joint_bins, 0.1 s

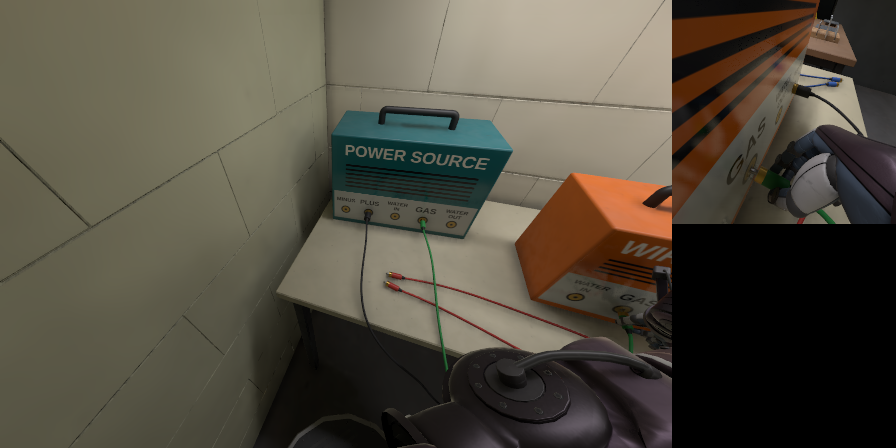R joints 50 122 -117 85 60 -23 154, 8 -716 855, 40 -25 -88, -77 -62 -17, 10, tips 10 27 105, 21 49 106, 5 50 105, -9 36 47, -18 35 43. Torso joints 633. Base. Head -28 43. Camera 122 -43 1360, 65 -34 -68, -46 -89 0

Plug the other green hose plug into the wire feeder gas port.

128 128 128 128 128 128 128 0 128 128 128 128 128 128 128 128 128 128 128 128 128 128 128 128 128 128 128 128 128
